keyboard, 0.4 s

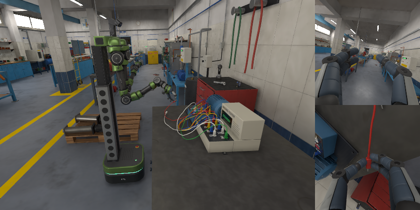R 142 502 1452, 46 87 -19, -63 47 61, 6, tips 0 -9 144, 12 13 146, -12 14 146. L -294 203 2400, -24 -42 88, 97 -11 21, 40, tips 0 29 146, 12 -28 147, -12 -28 146. Base. Camera 1531, -1 35 94, 100 3 0

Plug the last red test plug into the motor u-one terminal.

R> d32 r43 s34 k26 q9 l8 x6 thumb 0 2 -2 index 0 -2 -1 middle 0 -3 -1 L> x1
